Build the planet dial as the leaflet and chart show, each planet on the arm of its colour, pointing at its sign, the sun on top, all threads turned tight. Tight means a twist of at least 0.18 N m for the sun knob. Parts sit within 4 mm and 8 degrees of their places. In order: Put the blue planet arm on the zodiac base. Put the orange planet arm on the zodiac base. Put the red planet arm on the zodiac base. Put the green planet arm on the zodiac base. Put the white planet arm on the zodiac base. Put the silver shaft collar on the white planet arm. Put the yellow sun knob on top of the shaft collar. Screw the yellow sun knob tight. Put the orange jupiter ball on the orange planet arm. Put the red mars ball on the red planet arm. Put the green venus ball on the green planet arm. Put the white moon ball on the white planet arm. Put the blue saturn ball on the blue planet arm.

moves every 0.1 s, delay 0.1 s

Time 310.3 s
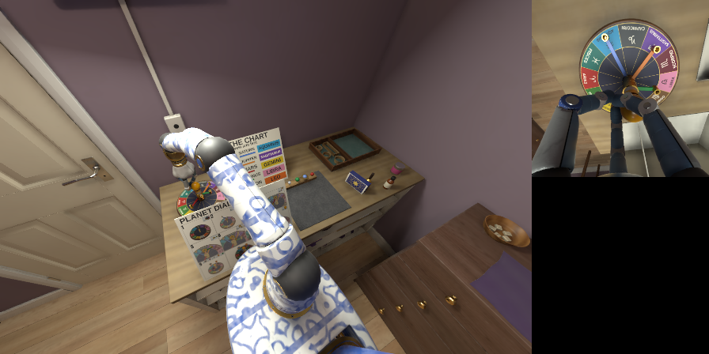C550 R411672379500600500596500472012t500482644i500494642m483502642e468580328

R504501499t500495501i508510504m493507503
R502501500t500488502i521518506m491509502
Rt500483501i530524505m490510501
Ri531524504m492509501
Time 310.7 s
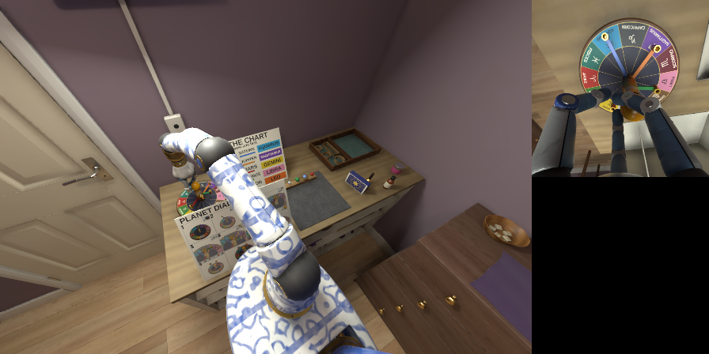C550 R411672379500600500596500472030t500471646i511498644m473512646e467580328

R502501500i524521500
Ri512513499
Ri501504500
Ri496499500
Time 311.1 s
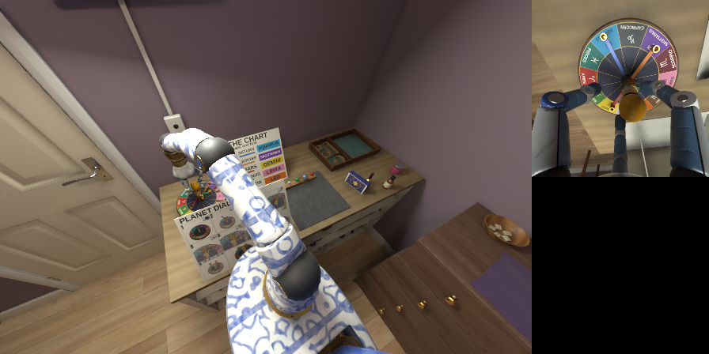C550 R411672379500600500596500472064t500461646i538522646m467519647e467580328

Rt500501500
Ri497497500
R502500499
R504499499i499499500
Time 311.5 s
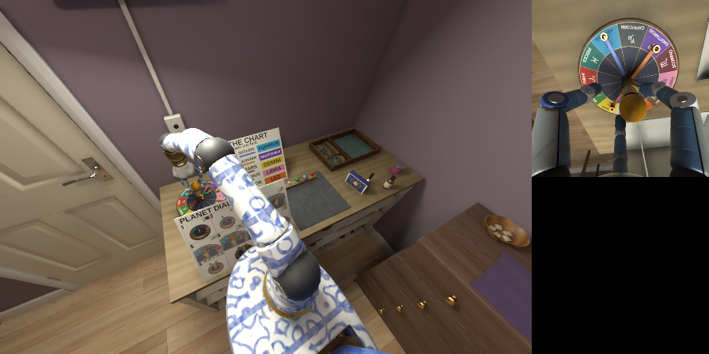C550 R411672379500600500596500472061t500461646i534520646m467519647e467580328

R508498498
R511497497
R511497496
R510497496
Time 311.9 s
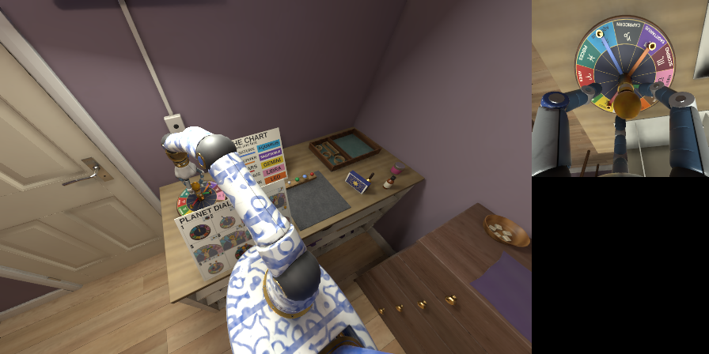C550 R414672378500600500596500472060t500462646i533519646m467519647e469577328

R507498498
R504499499500499500500
R502500500500489500500
R501500500500476500500
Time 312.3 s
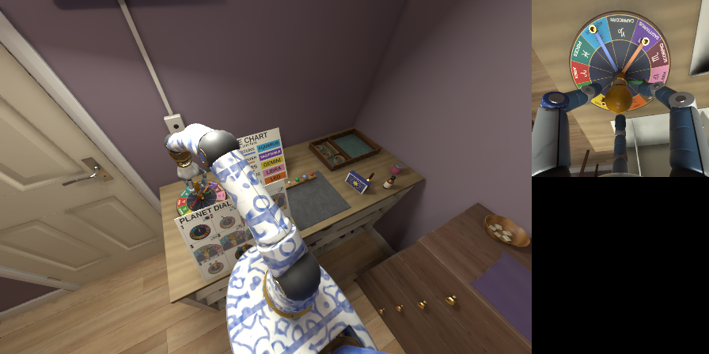C550 R417671377500600500597500474060t500462646i533519646m467519647e472574327

R500500500500463500500
R500500500500454500500
R500499500500450501500e511503510
R500499500500449501500
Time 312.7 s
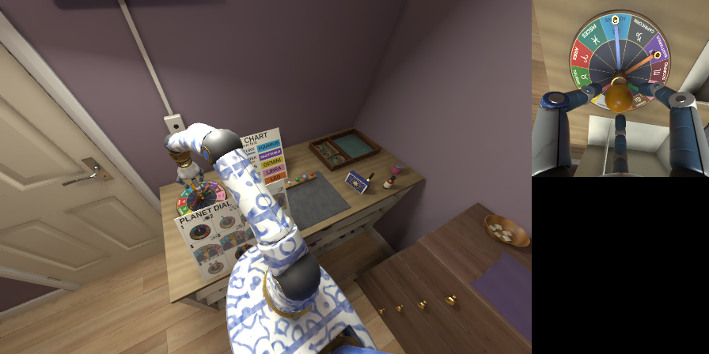C550 R417671377501600500598499522060t500462646i533519646m467519647e473575329

R501499501501449501500
R500500500501450500500
R500500500500457500500
R500500500500466500500e507505508
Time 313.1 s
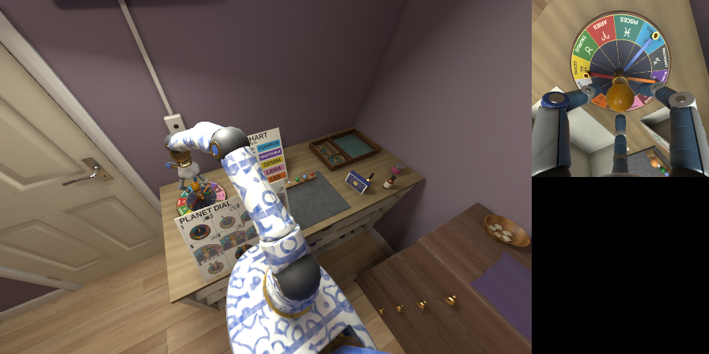C550 R417671377500600500557500582060t500462646i533519646m467519647e477576333

R501500501500480500500
hold
R500500500
hold
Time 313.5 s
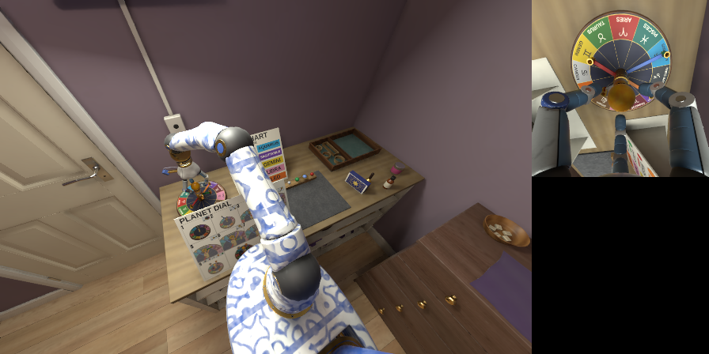C550 R417671377500600500528500596060t500462646i533519646m467519647e479577335

hold
R499500500t500502500i498499500m502499500
R497500500t500504500i496498500m504497500
Rt500504500i496498500
R499499500t500502500m503498499
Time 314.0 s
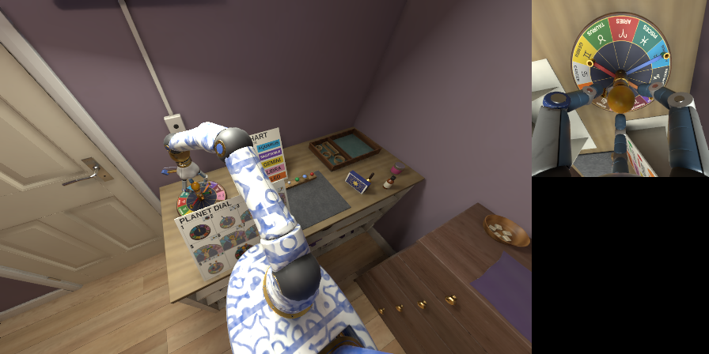C550 R416671377500600500528500596053t500465646i530517646m470517647e478578335

Rt500506499i492495498m509495498
Rt500504500i497498500m503499500
R500500500t500504501i497498501m503498501
Rt500503501i498499501m502499501
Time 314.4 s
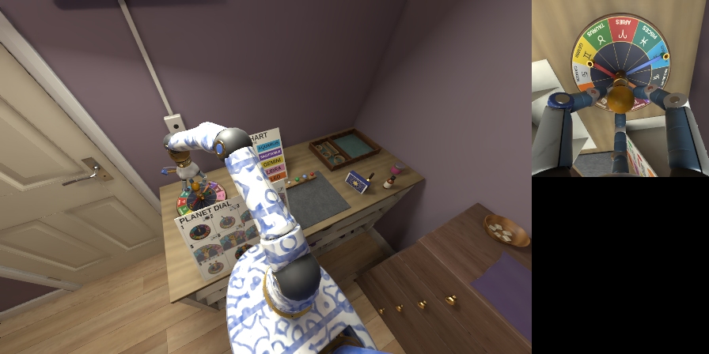C550 R416671377500600500528500596043t500470646i525515646m475514646e478578335

Rt500504500i497498500m504498500
Rt500506500i496497500m505498500
Rt500501500i499499500m501500500
Rt500505498i493496497m507496497
Rt500510496i486492494m514492494
Rt500514495i482490492m517490492
Rt500513495i483491492
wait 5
R500499500500505500500
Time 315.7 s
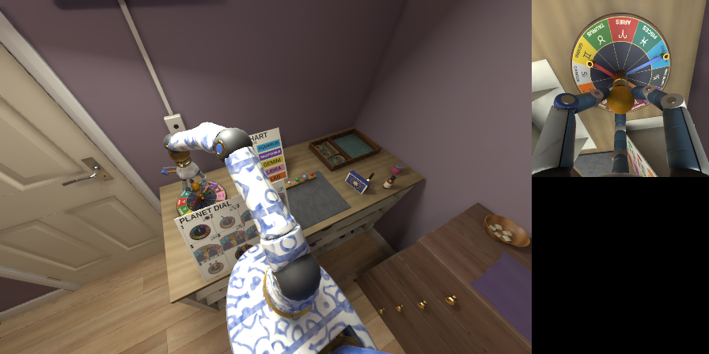C550 R416671377500600500528500596036t500474646i523514646m478513646e478578335

R500499500500511500500
R500500500500514500500
R500500500500514500500
R500499500500509500500i481494493m514488493
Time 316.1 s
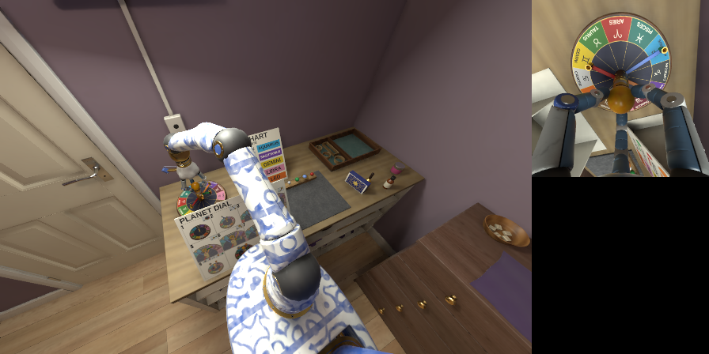C550 R416671377500600500542500591036t500474646i525511646m480515646e478577334

Ri480496493m513486493
hold
Ri479497492m512485492
hold
Ri479498492m511484492
hold
R500499501
hold
Ri478499492m511483492
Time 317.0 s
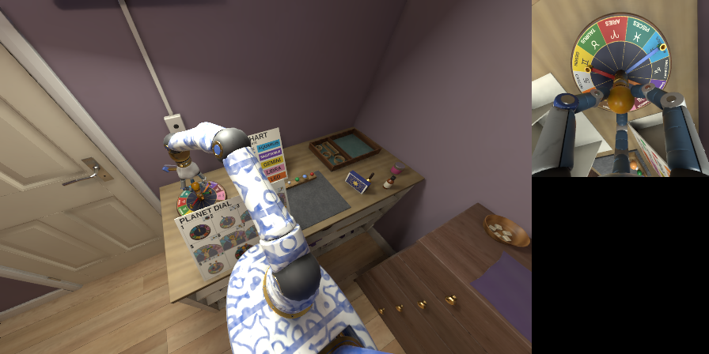C550 R416671377500600500546500589036t500474646i524511646m479515646e477577334

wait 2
Rt500506498i490498497m507492497
Rt500501500i500499500m501500500
Rt500499500i501500500m499501500
Rt500499500i501501500m499501500
R500500500500501500500t500499500i501502500m498500500
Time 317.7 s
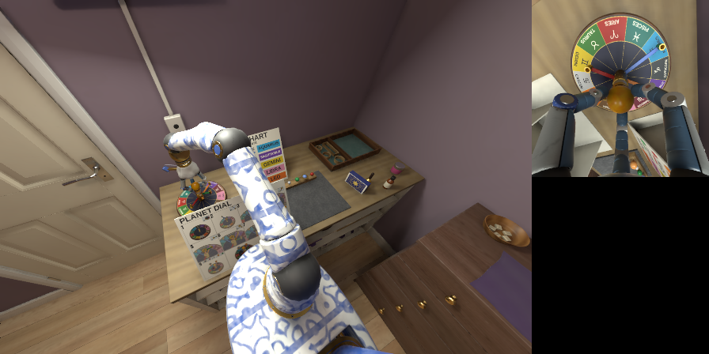C550 R416671377500600500546500589040t500472647i526511647m478516647e477577334

Rt500498500i502502500m498501500
Rt500494499i504504500m494502500
Ri503504500m494501500
Rt500497500
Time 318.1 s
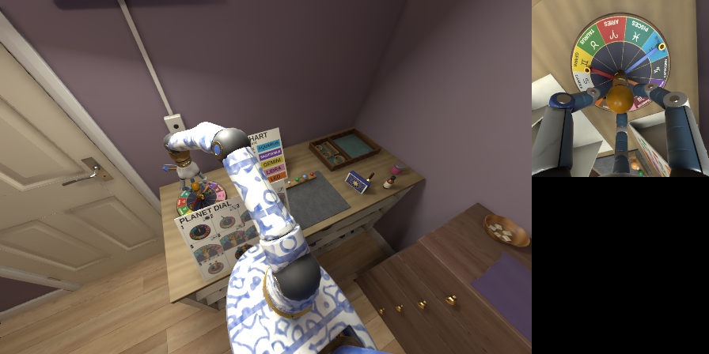C550 R416671377500600500547500588048t500468647i529514647m474517647e477577334

Ri500502500
R500499500
R500498500
R500493500
R500485500
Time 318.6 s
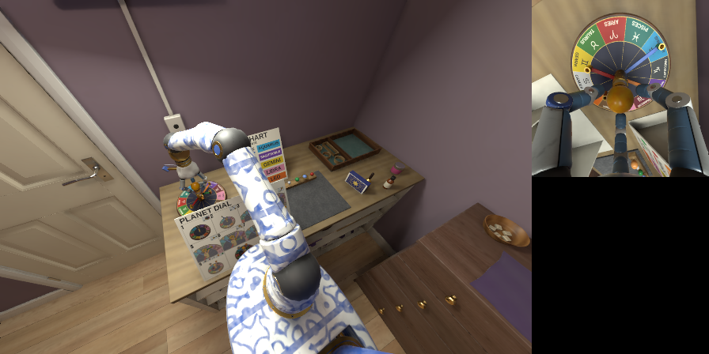C550 R416670377500600500547500588052t500466647i529517647m471517647e477577334

R501473500
R501462500
R506458504m500499500
R513460510501500501500
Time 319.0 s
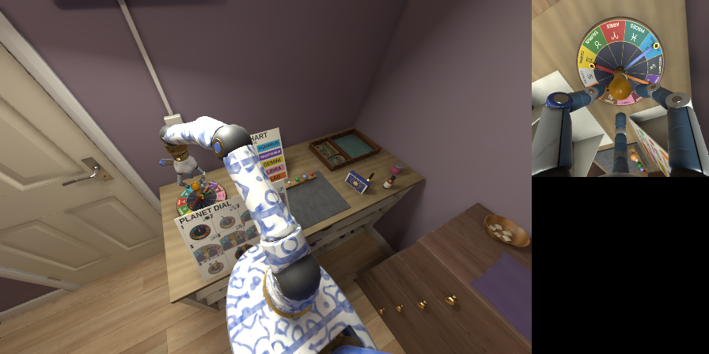C550 R416660377500600500547500588052t500466647i529517647m471517647e479573331

R523467517503501501500t500501500i499500500
R532475524504501502500
R538481528504501502500t500501500i499499500m501499500e529487502
R541482531504501502500t500501500
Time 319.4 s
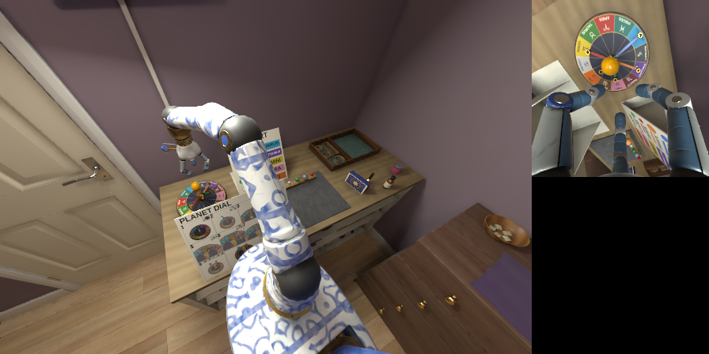C550 R425646384498600504548497588051t500467647i529517647m471517647e486565330

R541483531505501502500i499499500
R541483531505501502500
R542483531505500503500t500501500m501500500
R542482532505501503500
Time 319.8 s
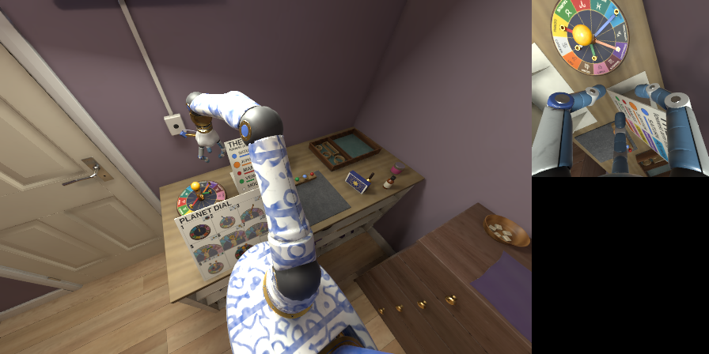C550 R443639397495599511549493587049t500468647i528516647m472516647e497561330

R541484530505501502500t500501500i499500500
R540485528505501502500
R540493521505501503500t500501500m501499500
R541505511505501503500e527492493
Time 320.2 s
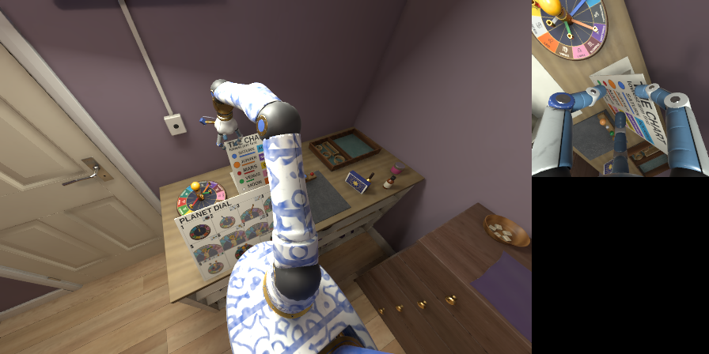C550 R462631411490598518551489586047t500469647i527516646m473516647e509558329

R540517500505501502500t500502499i498498499m503498499e527488488
R539527490505501502500t500501500i499499500m501500500e525486484
R538532484505501502500t500502499i498499499m503499499
R539534482505501503500t500505499i494497498m507496498
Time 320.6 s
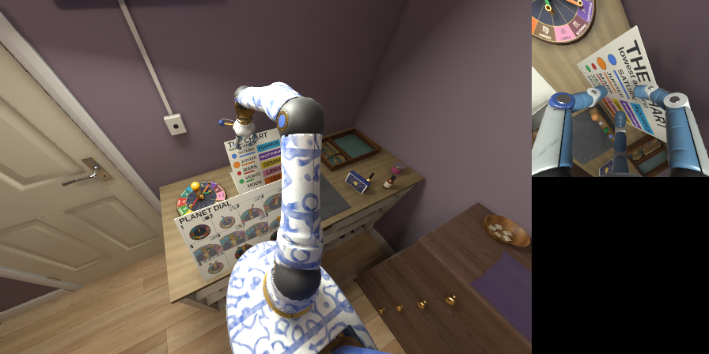C550 R477638411488596525552485584044t500470646i526515646m474515646e518554325

R538534483504501503500t500501500i499499500m502499500
R539535483504501503500t500504499i494496499m506496498
R539535483504501502500t500498501i502501501m496502501
R539535483505501502500
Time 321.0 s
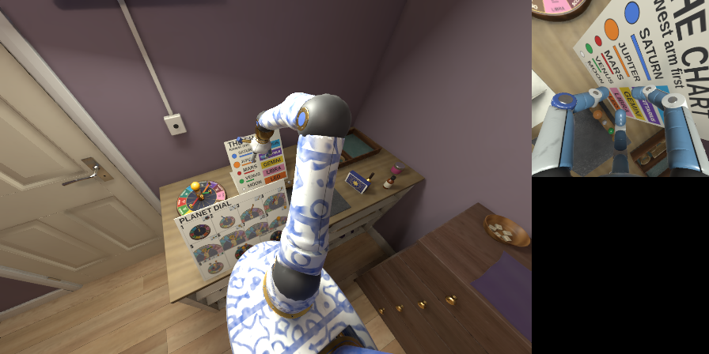C550 R495654403483593532554481582034t500474645i522512645m480512645e529550319

R538535483505500503500i503502501m496502501
R538535483504500503500
R539534483504501503500t500501500m500500501
R539534483504501503500
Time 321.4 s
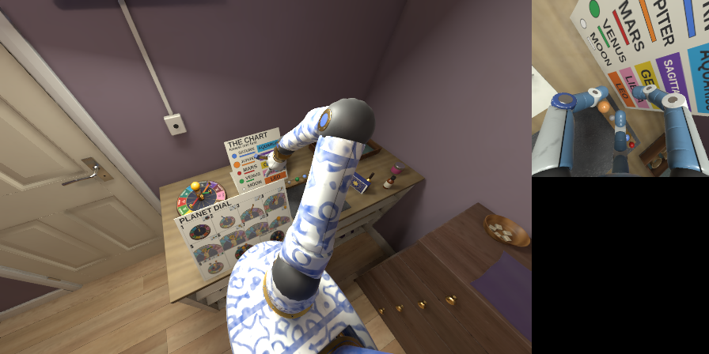C550 R509667396480590538555478581040t500472646i524514646m476514646e537552318

R534534486504501502500
R526532491504501502500
R516526496t500499500
R507518500
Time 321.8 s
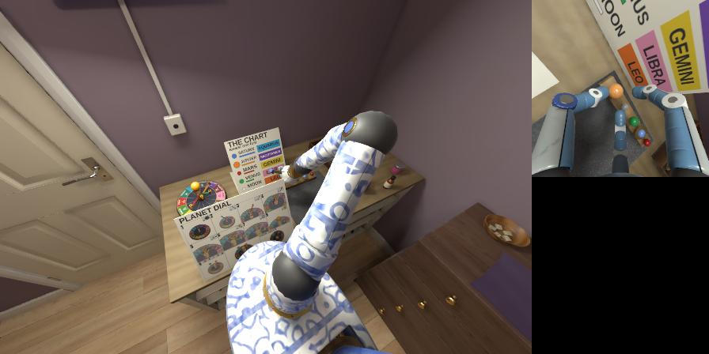C550 R524683390477587544557475578040t500473646i524514646m476514647e553561321

R502510503
R499504502
R500501500
hold
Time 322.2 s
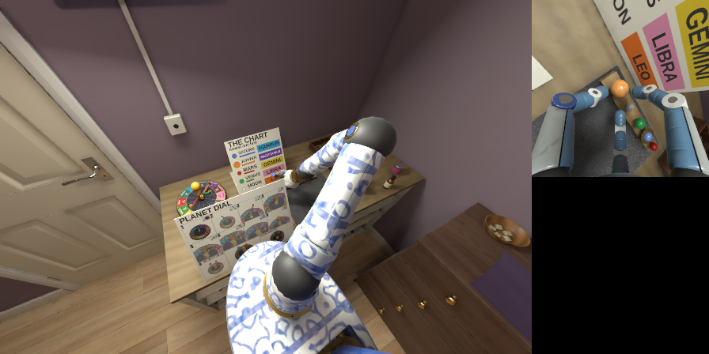C550 R525687391477587544557475578040t500472646i524514646m476514647e553563323

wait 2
R497504502
R495508504
R494512506
R495513506
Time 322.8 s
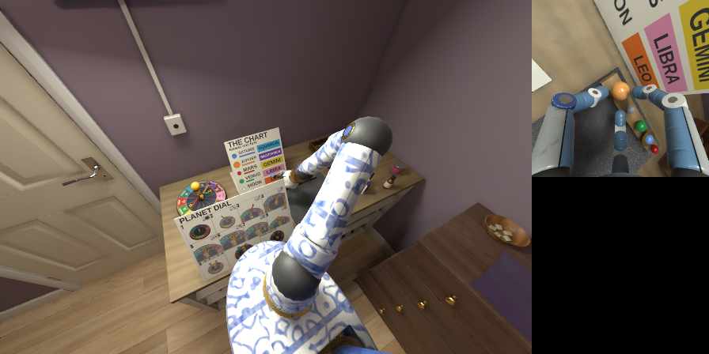C550 R523689392477587544557475578040t500472646i524514646m476514647e552565326

R496511505
R497507503
R499503502
hold
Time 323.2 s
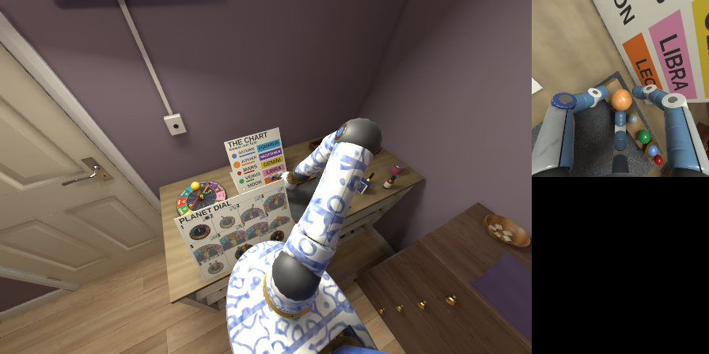C550 R522693394477587544557475578040t500472646i524514646m476514647e551568329

hold
R500500500t500502500i499499500m503498499
Rt500505500i497498500m505497499
hold
Rt500505500i497498500m504498500
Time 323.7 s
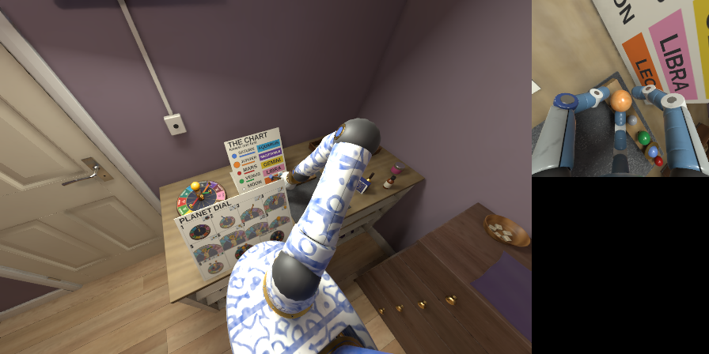C550 R522693394477587544557475578033t500476646i522513646m479512646e551568329

Rt500505500i497498500m503498500
Rt500502500i496498500m499500500
Rt500503499i496498499m504498499
Rt500507496i490495495m511494495
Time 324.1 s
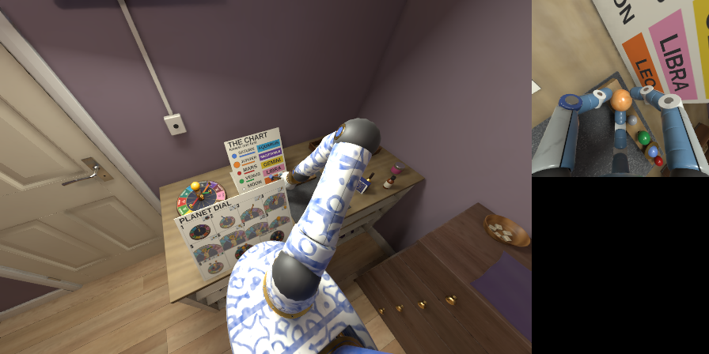C550 R522693394477587544557475578031t500478647i521512647m480512647e551568329

Rt500509496i489493495m513493494
hold
Rt500508497m511494495
Ri490494495
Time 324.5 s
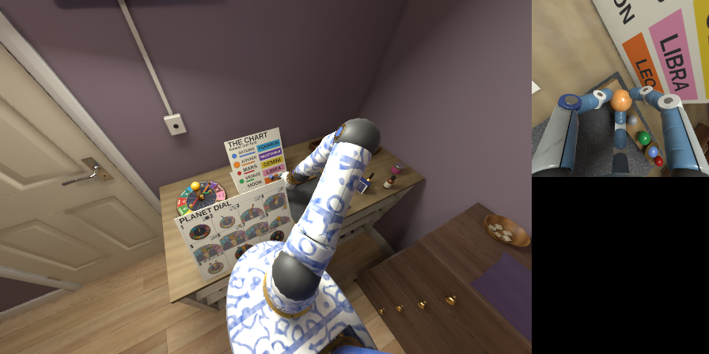C550 R522694394477587544557475578028t500479646i520511646m481511646e551568329

hold
hold
R500499500
R500496500
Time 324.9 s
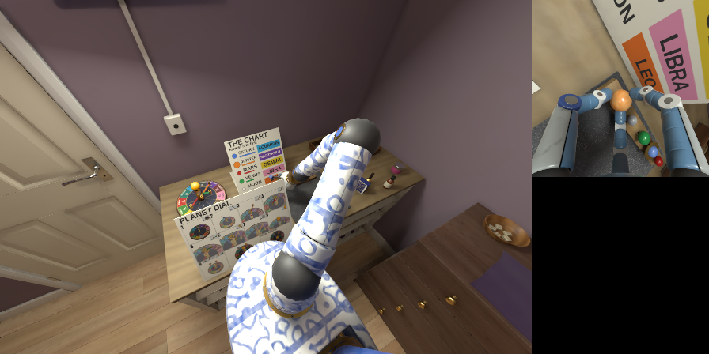C550 R522693394477587544557475578028t500479646i520511646m481511646e551568329

R500492500
R500487500
R500484500
R500486499
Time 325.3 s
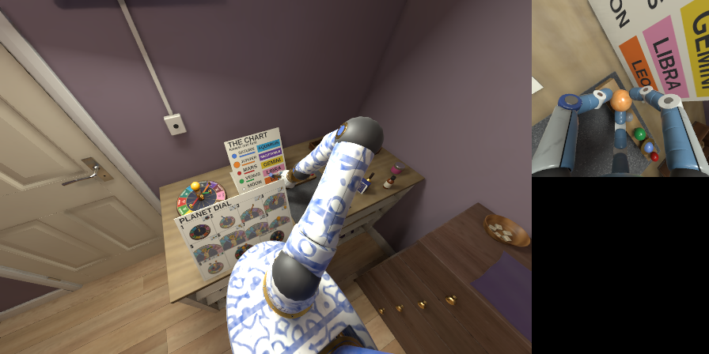C550 R522689394478587544557475578028t500479646i520511646m481511646e551565327

R500489500
hold
hold
hold
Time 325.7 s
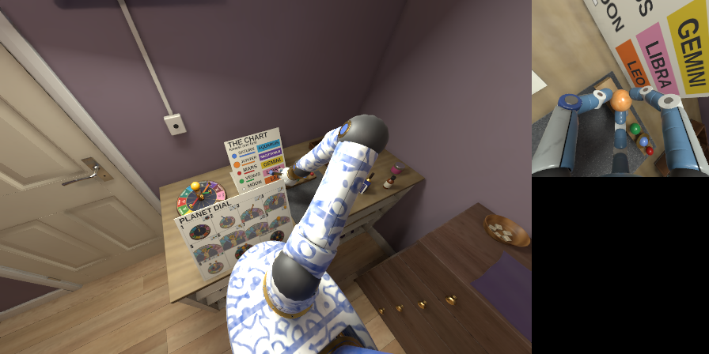C550 R522686394478587544557475578028t500479646i520511646m481511646e551563325

R500499500
R500498500
R500492500
R500483500
R500469499
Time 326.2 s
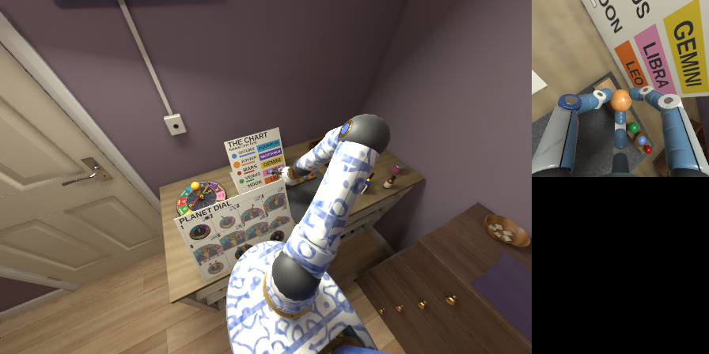C550 R522683394478587544557475578028t500479646i520511646m481511646e551561322

R498458499500499500500
R491456497500498500500i489494495m512493494
R481461495500497500500t500510496i487493494m513492493
R467470491500495500500t500511495i486492493m515491492e486484484
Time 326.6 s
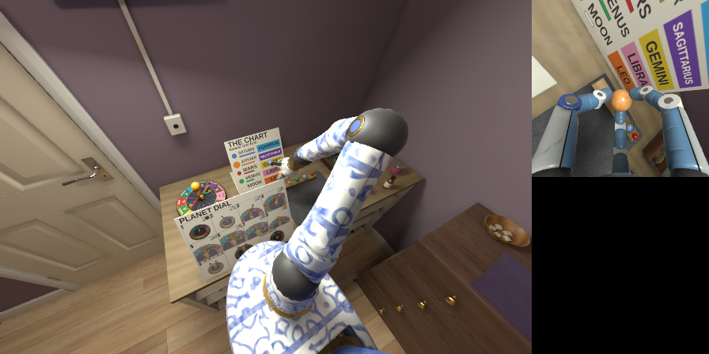C550 R519667393477587544556475579028t500479646i520511646m481511646e549554314

R456478488499494500500t500512495i485492493
R451483487499493500500
R450484487499493500500
R450484486499493500500
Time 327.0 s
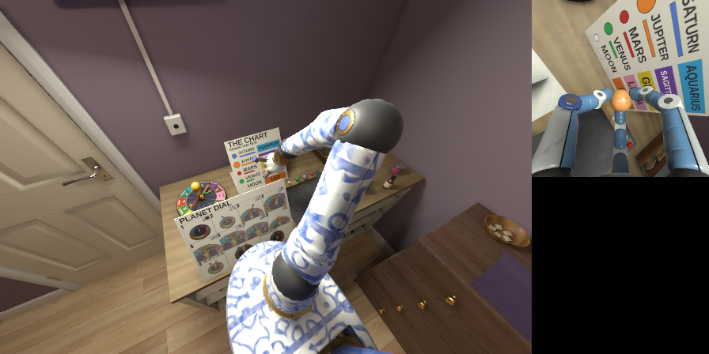C550 R501658389474587541549475584028t500479646i520511646m481510646e541547309

R450484486500492500500
R450486488500492501500
R450490491499493501500
R452499497499493500500
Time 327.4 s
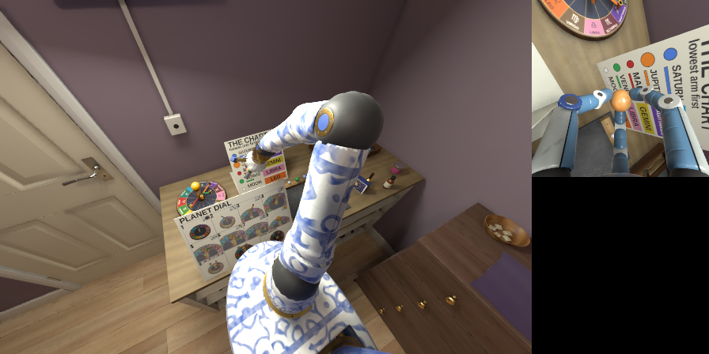C550 R480652384470587538540475588028t500479646i520511646m481510646e530544307

R453509504500493500500
R454519511500493501500
R455524514500493501500
R456527515501493501500
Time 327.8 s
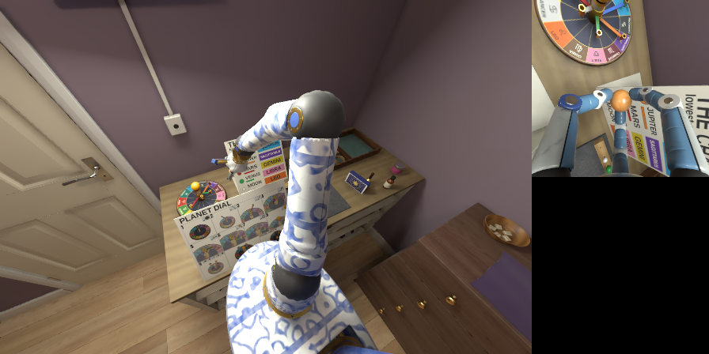C550 R457658387465588533529476593028t500479646i520511646m481510646e517549319

R456527516501493501500
R456527516501493501500e475529532
R457526516501493501500e476531529
R459526515501494501500e476532526
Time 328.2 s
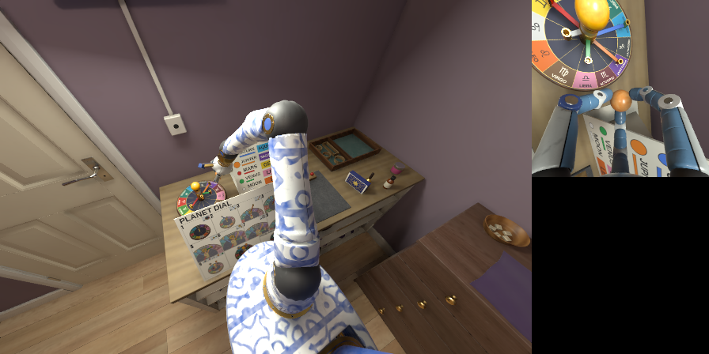C550 R441668393462587530520476595028t500479646i520511646m481510646e509558329

R462524514501494501500
R471518511501495501500
R481511508
R492505504501499501500
